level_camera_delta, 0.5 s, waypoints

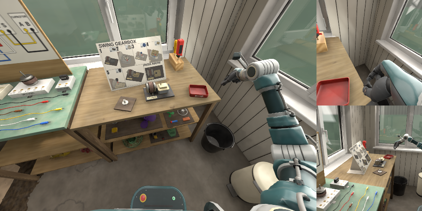R 387 399 520, -32 91 27, 61 -2 80, 7, tips 15 31 124, 16 60 125, 7 45 63, -11 43 56, -22 42 51. Base. Camera 1272, 0 76 65, 100 0 0

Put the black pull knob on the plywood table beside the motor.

R316518473491454472493t501511497i502489497m500500500r500500500l501499501 B500500500
